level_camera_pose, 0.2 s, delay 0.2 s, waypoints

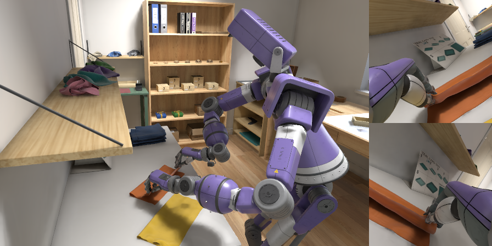R -20 612 1108, -56 82 14, -75 -57 34, 0, tips 14 45 125, 22 51 126, 4 50 126, -12 46 122. L -118 612 923, -43 82 38, 70 57 -42, 0, tips 10 -40 124, 21 -43 123, 3 -49 126, -13 -47 122. Base. Camera 1460, 1 33 94, 100 -2 0
R495653527444582514425443534000t500500500i500500500m500500500r500500500 L470653481457582538570557458000t500500500i500500500m500500500r500500500 B500500500

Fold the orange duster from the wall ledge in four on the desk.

R495655527444581514426443534000t505536481i497476488m501489494r500501500 L470655481456582538570557458000t509464481i497516492m502513494
